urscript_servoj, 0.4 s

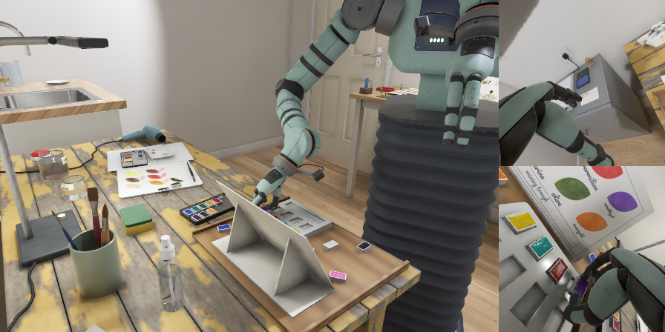R joints 4 43 -33 101 17 -80 90, 391 -364 779, -2 -20 -98, 91 -41 7, 15, tips 14 20 90, 14 58 91, 5 38 53. L joints 68 16 -41 82 66 -116 93, 566 -3 1090, 0 0 -100, -100 0 0, 81, tips 13 10 103, 18 -89 104, 3 -89 105. Torso joints 341. Base. Camera 1067 -34 1209, -81 -44 -37, -48 88 -1
servoj([0.0684, 0.7521, -0.5700, 1.7565, 0.2929, -1.4009, 1.5716]) # right
rq_move(208) # right
set_thumb([0.014, 0.020, 0.090]) # right
set_index([0.014, 0.058, 0.091]) # right
set_middle([0.005, 0.038, 0.053]) # right
servoj([1.1901, 0.2722, -0.7172, 1.4232, 1.1437, -2.0229, 1.6307]) # left
rq_move(0) # left
set_thumb([0.013, 0.010, 0.103]) # left
set_index([0.018, -0.089, 0.104]) # left
set_middle([0.003, -0.089, 0.105]) # left
set_torso([0.341])
set_base([0.000, 0.000, 0.0000])

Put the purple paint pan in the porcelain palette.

servoj([0.0682, 0.7576, -0.5787, 1.7427, 0.2940, -1.3598, 1.5586]) # right
rq_move(255) # right
set_thumb([0.015, 0.026, 0.088]) # right
set_index([0.015, 0.053, 0.089]) # right
set_middle([0.005, 0.037, 0.053]) # right
set_base([0.000, 0.000, 0.0003])
